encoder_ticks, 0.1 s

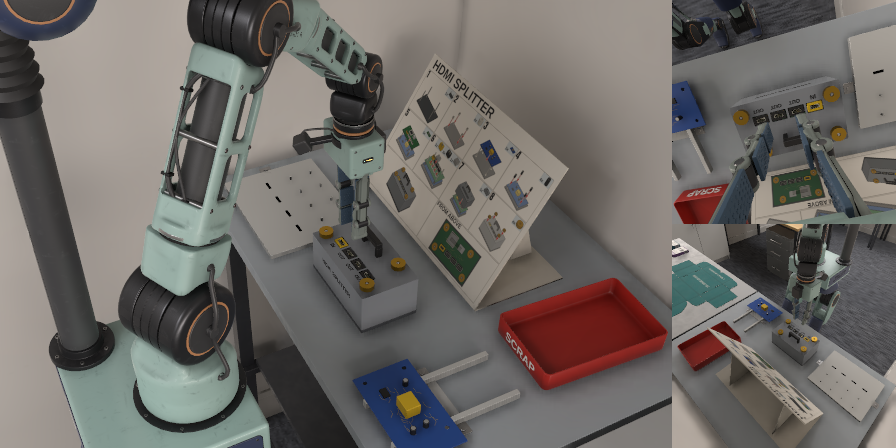R joints -25 20 9 113 -4 47 36, 395 233 1029, 0 0 -100, -1 100 0, 33. Torso joints 420. Base. Camera -137 -770 1970, 34 69 -64, 89 -45 0
1762,2274,2148,3337,2000,2584,2457,33,420,0,0,2048

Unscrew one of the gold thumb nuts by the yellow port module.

1703,2308,2159,3285,1992,2600,2527,33,420,0,0,2048
